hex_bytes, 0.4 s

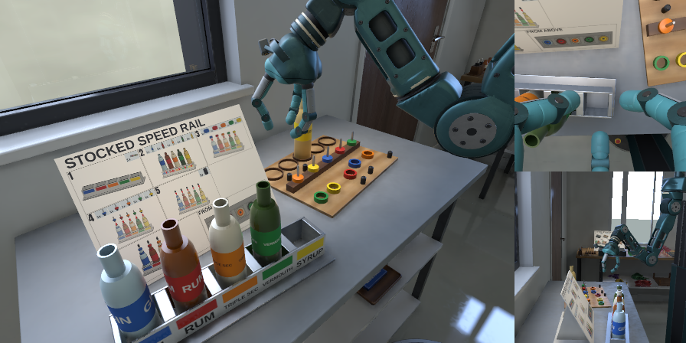R 42 217 529, -14 98 11, 99 13 8, 44, tips 0 -31 152, 26 15 152, -26 15 152. Base. Camera 503, -3 52 85, 100 6 0

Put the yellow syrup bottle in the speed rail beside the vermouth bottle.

C5D99584D7EB8378D3B3B800800800800800800800800800800800800
